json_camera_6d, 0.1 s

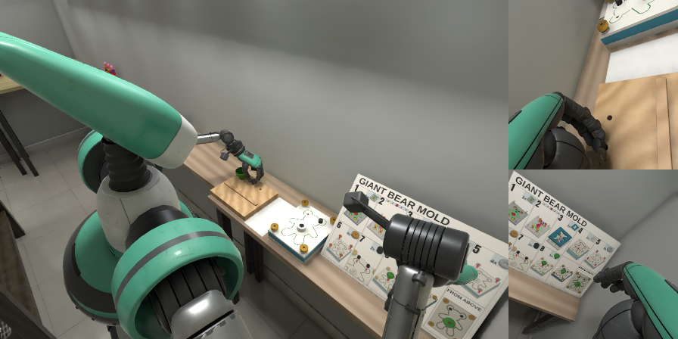R 263 190 467, 3 80 60, 83 -35 43, 96, tips 15 -12 123, 21 106 124, 4 106 125, -13 107 122, -28 104 102. L -6 43 1206, 3 80 60, -98 -9 17, 9, tips 15 -34 125, 24 -57 126, 6 -57 125, -10 -40 62, -21 -40 56. Base. Camera 810, -3 -80 -60
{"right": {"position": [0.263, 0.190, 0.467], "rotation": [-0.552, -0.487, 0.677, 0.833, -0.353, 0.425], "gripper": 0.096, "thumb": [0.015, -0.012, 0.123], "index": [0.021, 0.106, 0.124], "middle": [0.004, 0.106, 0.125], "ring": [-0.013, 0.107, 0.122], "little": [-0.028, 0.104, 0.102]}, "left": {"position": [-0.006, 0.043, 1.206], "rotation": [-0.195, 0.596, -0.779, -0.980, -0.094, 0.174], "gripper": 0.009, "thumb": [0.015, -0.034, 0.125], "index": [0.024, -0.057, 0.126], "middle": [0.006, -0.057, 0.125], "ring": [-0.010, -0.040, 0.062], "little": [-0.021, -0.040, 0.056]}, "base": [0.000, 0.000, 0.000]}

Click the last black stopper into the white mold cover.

{"right": {"position": [0.263, 0.191, 0.466], "rotation": [-0.552, -0.487, 0.677, 0.833, -0.353, 0.425], "gripper": 0.096, "thumb": [0.015, -0.012, 0.123], "index": [0.021, 0.106, 0.124], "middle": [0.004, 0.106, 0.125], "ring": [-0.013, 0.107, 0.122], "little": [-0.028, 0.104, 0.102]}, "left": {"position": [0.010, 0.028, 1.173], "rotation": [-0.196, 0.597, -0.778, -0.980, -0.094, 0.175], "gripper": 0.000, "thumb": [0.015, -0.039, 0.123], "index": [0.024, -0.054, 0.125], "middle": [0.006, -0.055, 0.124], "ring": [-0.010, -0.040, 0.062], "little": [-0.021, -0.040, 0.056]}, "base": [0.000, 0.000, 0.000]}
